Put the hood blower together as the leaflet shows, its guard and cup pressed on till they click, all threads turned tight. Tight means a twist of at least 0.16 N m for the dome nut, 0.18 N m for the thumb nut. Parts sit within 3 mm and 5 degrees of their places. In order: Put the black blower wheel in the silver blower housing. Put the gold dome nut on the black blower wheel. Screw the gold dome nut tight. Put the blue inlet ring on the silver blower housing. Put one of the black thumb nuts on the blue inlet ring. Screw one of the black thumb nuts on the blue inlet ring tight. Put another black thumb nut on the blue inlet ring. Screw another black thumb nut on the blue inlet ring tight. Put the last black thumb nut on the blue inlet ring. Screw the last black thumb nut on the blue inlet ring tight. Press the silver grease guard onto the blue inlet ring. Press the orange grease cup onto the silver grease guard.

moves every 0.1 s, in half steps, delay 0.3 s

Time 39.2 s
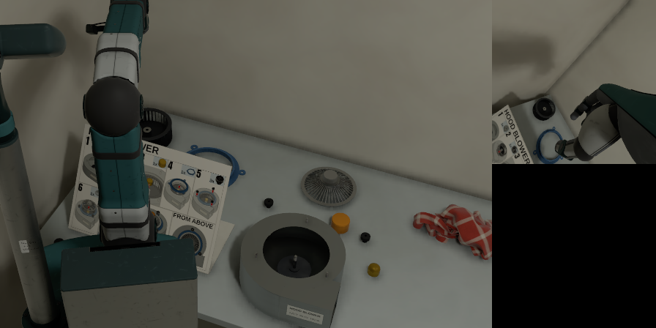C543 R442757611500600500496500600026t515519625i515575626m506544574e451698494

hold
hold
hold
hold
R501514510
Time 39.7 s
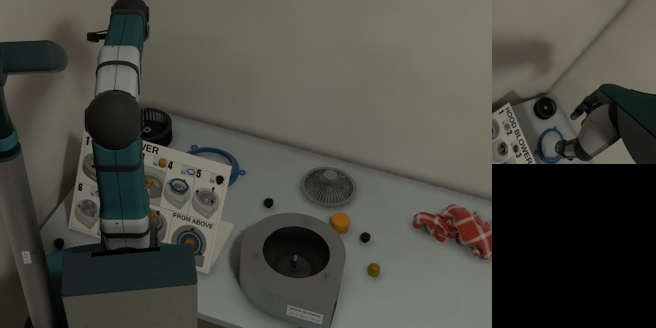C543 R442761611500600500496500600026t515519625i515575626m506544574e451705494

R499526520
R498536532
R497546540
R497562552
R498574562
R497580568
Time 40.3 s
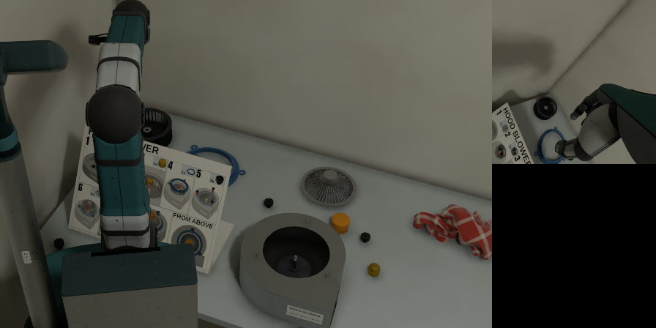C543 R442766616500600500496500600026t515519625i515575626m506544574e451705499

R497580568
R497578568
R497580568
R497580568
R497580568
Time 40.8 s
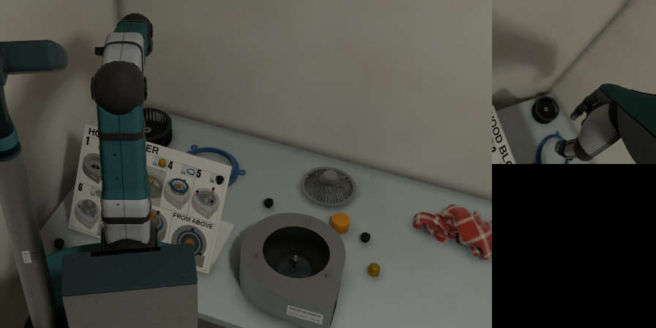C543 R441786632500600499495501600026t515519625i515575626m506544574e450707520

R497580568
R497578568
R497578568
R497578568
R497580568
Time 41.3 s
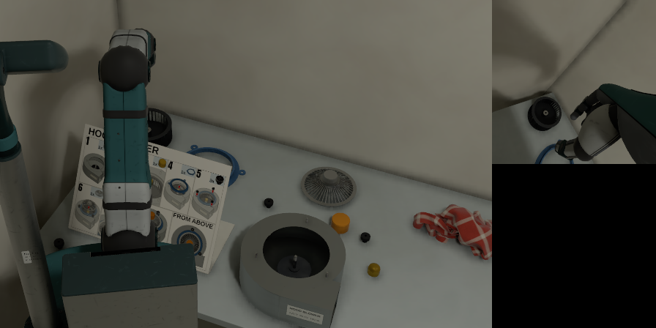C543 R440808651500600499495501600026t515519625i515575626m506544574e449716544

R497580568
R497578568
R497578568
R497580568
R497578568
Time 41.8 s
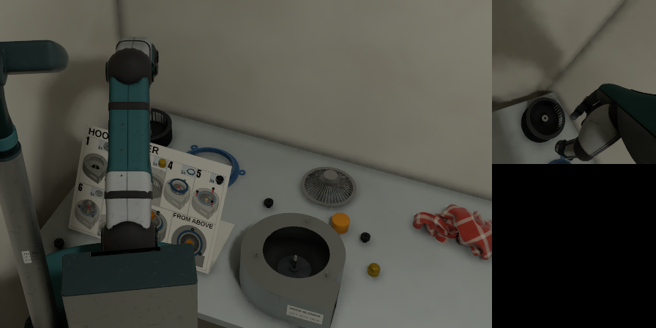C543 R439830670500600499495501600026t515519625i515575626m506544574e448733565

R498574564
R496568558
R498550544
R498532530
R499520520
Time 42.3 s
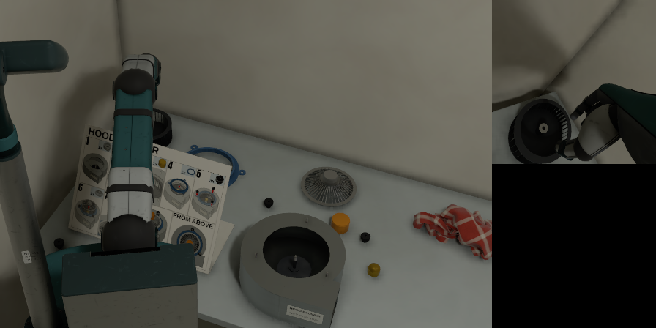C543 R439851688500600499495501600026t515519625i515575626m506544574e447759581

R500518516
R501512510
R499504504
hold
hold
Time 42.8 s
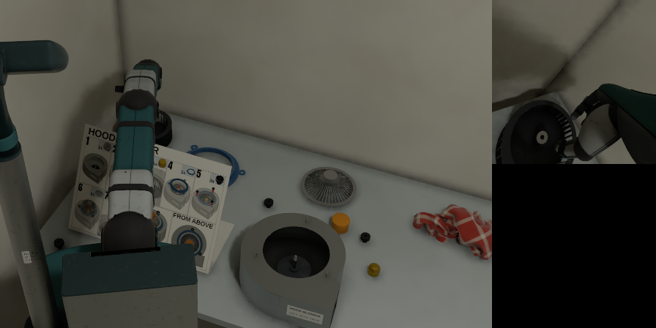C543 R438861696500600500495500600026t515519625i515575626m506544574e447775586

E498500
E485503
E459508
E426514
E395520
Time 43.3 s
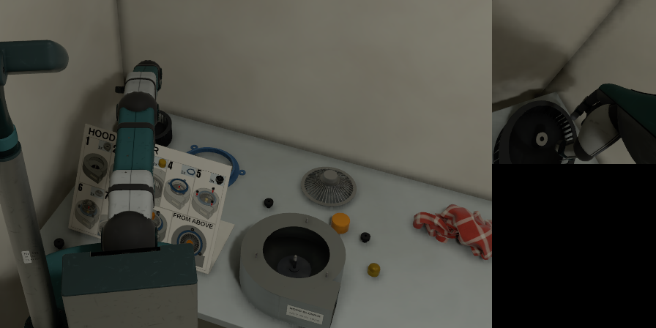C543 R438861697500600500495500600026t515519625i515575626m506544574e447776586

E371524
E356527
E353527
E362526
E382522
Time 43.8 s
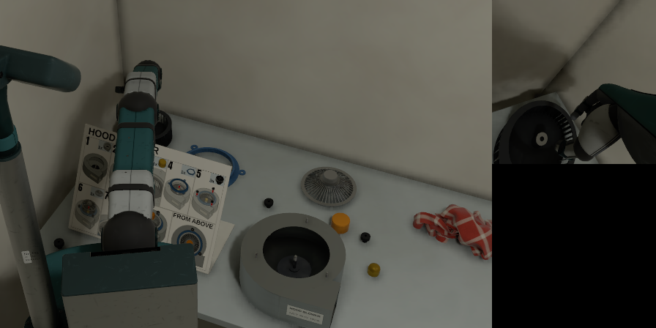C543 R438861697500600500495500600026t515519625i515575626m506544574e447776586

E411517
E446510
hold
hold
hold
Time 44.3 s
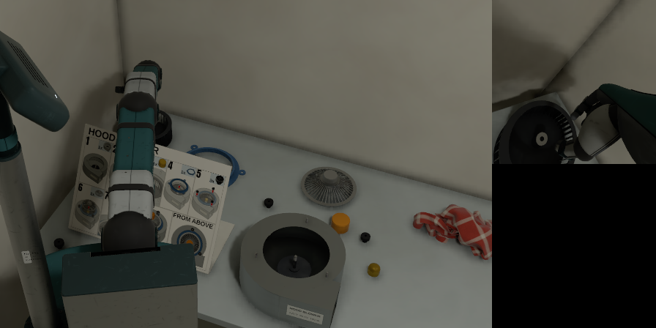C543 R438861697500600500495500600026t515519625i515575626m506544574e447776586

hold
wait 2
R496520500
R491542500500498500500
R490554502
R493556501
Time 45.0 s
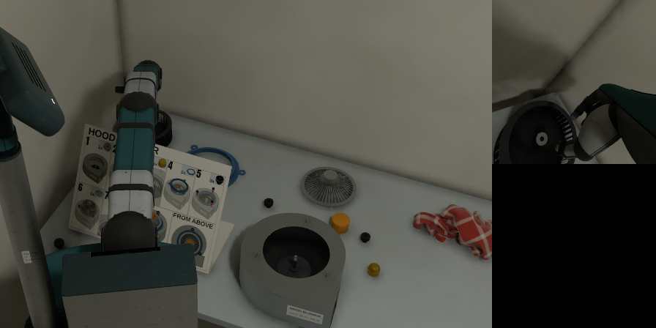C543 R438861697500600500495500600026t515519625i515575626m506544574e447776586

R496556500
R498556499
R500548500
R500538500
R500530500
